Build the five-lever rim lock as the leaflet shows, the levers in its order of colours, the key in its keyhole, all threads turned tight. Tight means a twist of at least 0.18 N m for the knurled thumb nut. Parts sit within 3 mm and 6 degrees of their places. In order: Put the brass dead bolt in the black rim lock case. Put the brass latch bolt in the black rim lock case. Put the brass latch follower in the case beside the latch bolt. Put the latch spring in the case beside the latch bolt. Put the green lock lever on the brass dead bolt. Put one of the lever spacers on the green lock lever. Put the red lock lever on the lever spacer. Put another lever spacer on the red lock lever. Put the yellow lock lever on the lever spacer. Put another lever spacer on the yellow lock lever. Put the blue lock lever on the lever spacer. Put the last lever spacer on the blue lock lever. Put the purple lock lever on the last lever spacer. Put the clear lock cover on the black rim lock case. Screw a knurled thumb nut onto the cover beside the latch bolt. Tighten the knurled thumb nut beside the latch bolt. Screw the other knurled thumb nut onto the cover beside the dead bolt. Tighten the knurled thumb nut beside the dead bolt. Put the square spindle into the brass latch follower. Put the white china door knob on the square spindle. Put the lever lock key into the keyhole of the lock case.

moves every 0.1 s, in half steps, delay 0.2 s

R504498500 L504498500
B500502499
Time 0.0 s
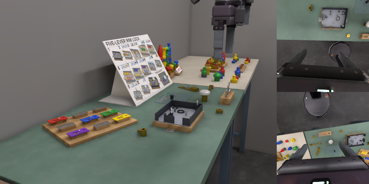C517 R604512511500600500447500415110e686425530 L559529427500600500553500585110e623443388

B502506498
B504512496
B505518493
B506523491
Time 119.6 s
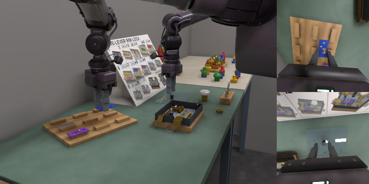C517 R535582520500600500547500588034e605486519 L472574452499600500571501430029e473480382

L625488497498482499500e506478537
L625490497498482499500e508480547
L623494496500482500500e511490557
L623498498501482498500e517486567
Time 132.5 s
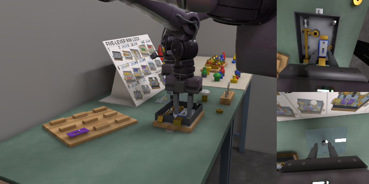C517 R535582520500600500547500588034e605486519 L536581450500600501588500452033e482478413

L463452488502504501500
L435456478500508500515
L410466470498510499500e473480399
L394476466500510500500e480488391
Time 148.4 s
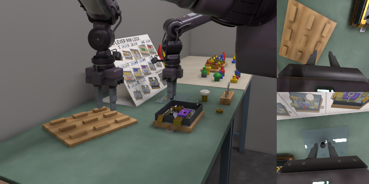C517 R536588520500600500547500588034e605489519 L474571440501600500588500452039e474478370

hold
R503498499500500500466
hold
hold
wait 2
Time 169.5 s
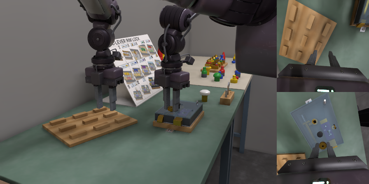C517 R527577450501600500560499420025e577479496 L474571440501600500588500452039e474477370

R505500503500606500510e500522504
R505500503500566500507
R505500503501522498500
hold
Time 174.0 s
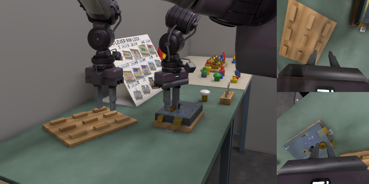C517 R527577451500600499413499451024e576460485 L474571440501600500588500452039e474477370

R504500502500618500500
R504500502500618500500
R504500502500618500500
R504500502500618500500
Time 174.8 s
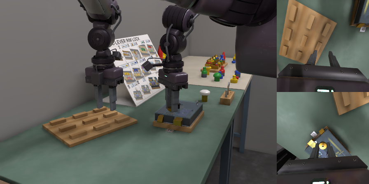C517 R527577450499600500471500596024e577477496 L474570440501600500588500452039e474477370

R503500504502618501500e497498496
R503500504502616501500e497498496
R502500505502616501500e497496496
R504500506502618501500e497496496
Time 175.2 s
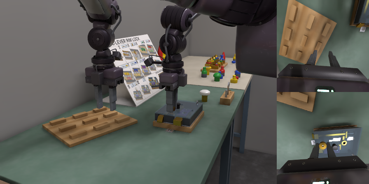C517 R527577450500600500556500583024e577480497 L474571440501600500588500452039e474477370

R504500506502618501500e496504495
R504500506500616500500e497500496
R504500505500616500500e497502496
R504500505503618499500e495498493
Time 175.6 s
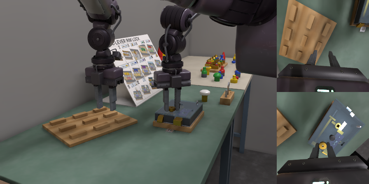C517 R527577450500600501600500509024e577480497 L474571440501600500588500452039e474477370

R506500505501618498500e495500493
R506500505501616498500e498504499
R506500505501616498500e497500496
R507500504501618498500e500500500
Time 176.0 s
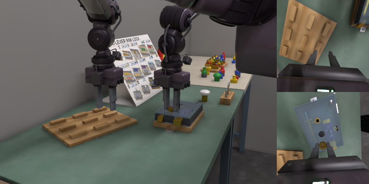C517 R526577450501600500569500428024e577479496 L474570440501600500588500452039e474477370

R507500504501608498510e500518504
R507500504501566498507e500518504
R507500504500524500500
hold
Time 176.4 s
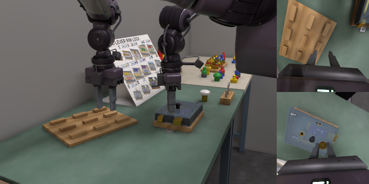C517 R526577450501600499490499400024e577481497 L474571440501600500588500452039e474477370

R504498497500490500500
R501498498501450498500
R501500498500406500500e491472482
R503500499500386500500
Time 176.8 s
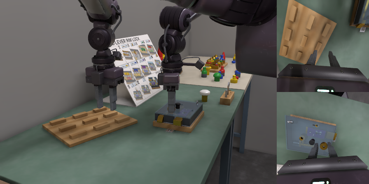C517 R527577451501600499482500402031e577482498 L474570440501600500588500452039e474477370

R504498500500384500500
R504498500500384500500e497462480
R502498501499384502500
R502498501500384500500
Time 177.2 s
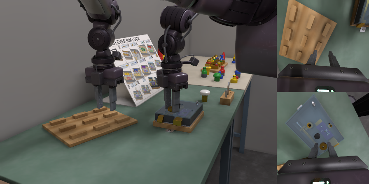C517 R527577451502600501557500418031e576475494 L474571440501600500588500452039e474477370

R503498499500384500500e496462473
R501498498500384500500
R503498499500384500500e498482486
R503498499500384500500e501496498
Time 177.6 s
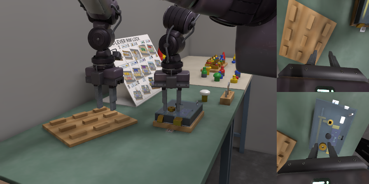C517 R527577451501600501600499493031e576466489 L474570440501600500588500452039e474477370

R502498501499384502500e502492496
R502500501500384500500e501496498
R503500499500384500500e500500500
R504498497500384500500e500498500
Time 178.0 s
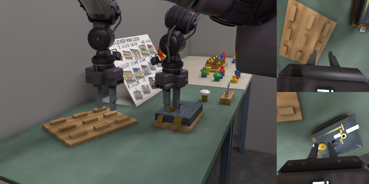C517 R527577451499600501568500573031e576463487 L474571440501600500588499452039e474477370

R503498499500382500500e501496498
R502498501500384500500e500496496
R502498501500384500500e499498497
R503498499500384500500e499502502
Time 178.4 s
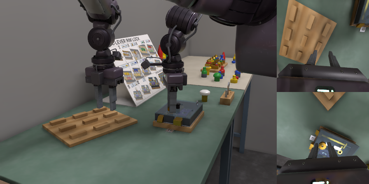C517 R527577451499600500486500599031e576462487 L474571440501600500588500452039e474477370

R503500499500384500500e498502499
R503500499500384500500e498502499
R503498499500384500500e499504502
R504498500500382500500e498508504
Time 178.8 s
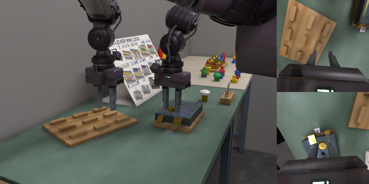C517 R527577451499600499414500552031e576461486 L474571440501600500588500452039e474477370

R504498500500382500500
R503498499500384500500
R503498499500392500500
R503500499500432500500
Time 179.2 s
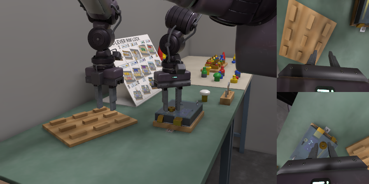C517 R527577451500600499406500466031e576461486 L474571440501600500588500452039e474477370

R504500500500478500468
hold
hold
R503498499500500500500
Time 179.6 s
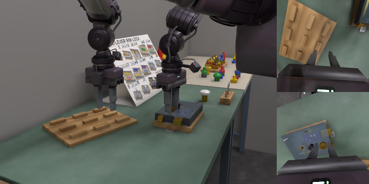C517 R527577451501600499436500423031e576456481 L474571440501600500588500452039e474477370

hold
hold
hold
hold
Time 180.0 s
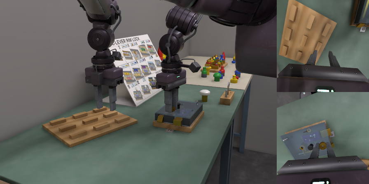C517 R527577450501600499436499423023e576456481 L474571440501600500588499452039e474477370

R505498503500550500500
R504498502500600500500
R504498502500616500500
R504498502500616500500
R504498502500616500500
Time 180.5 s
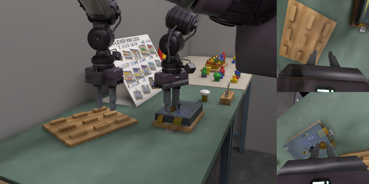C517 R527577450500600499413499451023e576459485 L474571440501600500588500452039e474477370

R504498502500618500500
R504498502500618500500
R504498502500616500500
R504498502500616500500
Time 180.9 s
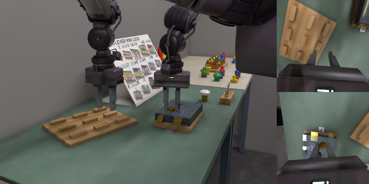C517 R527577450499600499407500538023e577468492 L474571440501600500588500452039e474477370

R503498504500616500500
R503498504500616500500
R503498504500618500500
R503498504500618500500e499512502
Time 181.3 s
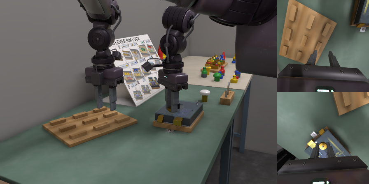C517 R527577450499600500470500596023e577476496 L474571440501600500588500452039e474477370

R503498504500616500500e497498496
R504498505500616500500e497496496
R504498505500618500500e496490494
R504498505500616500500e496496494
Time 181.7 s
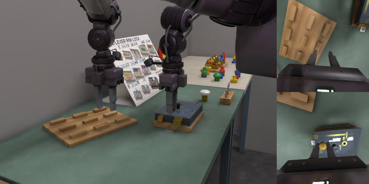C517 R527577450499600501556500583023e577480497 L474571440501600500588500452039e474477370

R504498505502616501500e497500496
R504498505500618500500e497500496
R504498505500618500500e497500496
R504498505503616499500e497498496
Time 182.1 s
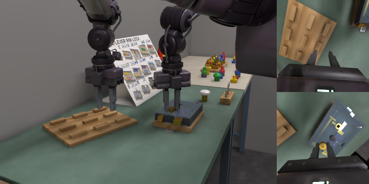C517 R527577450500600501600500509023e577480496 L474571440501600500588499452039e474477370

R504498505503616499500e496504495
R504498505501616498500e497498496
R505498503500616500500e499496497
R505498503500616500500e500502500
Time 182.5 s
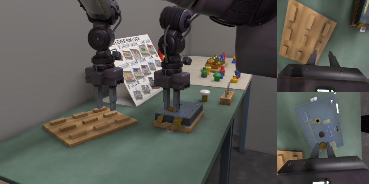C517 R527578450501600500570500428023e577480497 L474570440501600500588500452039e474477370

R505498503501610498510
R505498503501568498509e499512502
R505498503500524500500
hold
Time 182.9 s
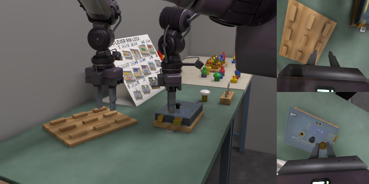C517 R527578450501600499490500400023e577481497 L474571440501600500588500452039e474477370

R504498500500498500500
hold
R501500498500490500500
R501500498500452500500
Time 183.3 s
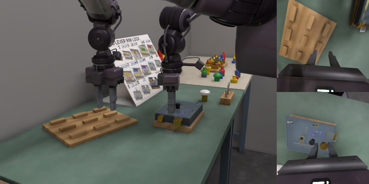C517 R527577451501600499480500402032e577481497 L474570440501600500588500452039e474477370

R503498499500410500500
R504498500500392500500e495464484
R504498500500390500500
R503498499500388500500
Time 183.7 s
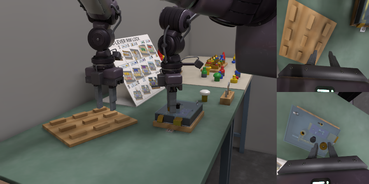C517 R527578451502600500516500401032e577479496 L474571440501600500588500452039e474477370

R502500501500388500500e496464478
R502498501499388502500
R503498499500388500500
R503498499500388500500
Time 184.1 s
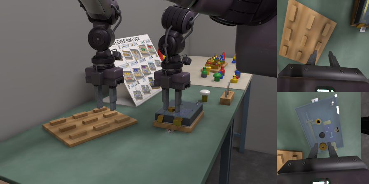C517 R527578451501600501585500447032e576471492 L474571440501600500588499452039e474477370

R503498499500388500500e498480486
R502498501500388500500e499490493
R504500502500388500500e500496496
R503498499500388500500e502500501
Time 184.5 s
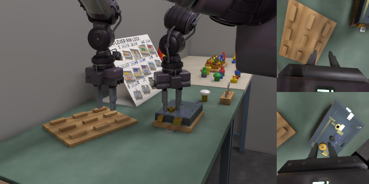C517 R527577451500600501596500529032e576464488 L474570440501600500588500452039e474477370

R503498499500388500500e500506504
R503498499500390500500e501500503
R503498499500390500500e500500500
R503498499500388500500e500500500
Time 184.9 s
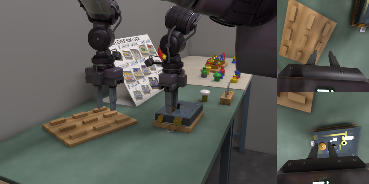C517 R527578451499600501540499592032e576464488 L474570440501600500588500452039e474477370

R503500499500388500500e499498497
R503500499500388500500e500500500
R503498499498388499500e499504502
R503498499498388499500e500500500
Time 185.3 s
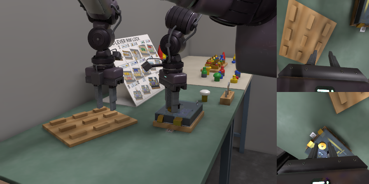C517 R527578451499600500458499591032e576463488 L474571440501600500588500452039e474477370

R503498499500396500500e499504502
R503500499500434500500
R503500499500476500468
hold
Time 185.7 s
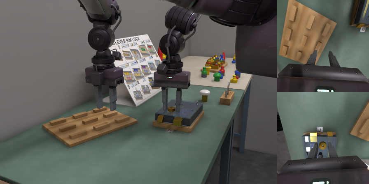C517 R527578451500600499405500530032e576463488 L474571440501600500588500452039e474477370

hold
hold
hold
hold
